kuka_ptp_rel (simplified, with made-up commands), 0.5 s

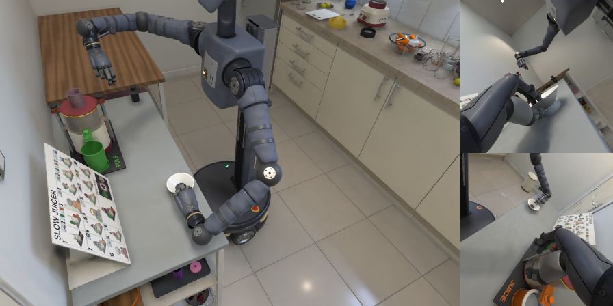R joints 88 57 -77 90 123 -86 -66, 501 -240 1020, 0 0 -100, -19 98 0, 36, tips 15 21 124, 24 73 126, 6 72 125, -10 40 66, -21 39 59. L joints 5 52 -23 67 147 -95 -116, 364 305 776, 0 -81 -59, 0 59 -81, 8, tips 15 -34 125, 24 -56 126, 6 -58 125, -10 -40 66, -21 -39 60. Torso joints 658. Base. Camera 559 1033 1718, -34 -63 -69, -90 44 4

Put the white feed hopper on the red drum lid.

R: PTP_REL {A1 -8.19, A2 13.75, A3 0.04, A4 2.87, A5 0.46, A6 -1.67, A7 -16.00}
R: GRIP(35.8)
L: PTP_REL {A1 0.49, A2 -0.19, A3 -0.23, A4 -0.44, A5 -0.29, A6 -0.60, A7 0.04}
L: GRIP(0.0)
L: SET_thumb({thumb_x 0.5, thumb_y -10.6, thumb_z -3.6})
L: SET_index({index_x -1.0, index_y 7.9, index_z -2.2})
L: SET_middle({middle_x 0.1, middle_y 5.8, middle_z -2.0})
L: SET_ring({ring_x 0.0, ring_y 0.0, ring_z -1.0})
L: SET_little({little_x -0.2, little_y -0.3, little_z -1.8})
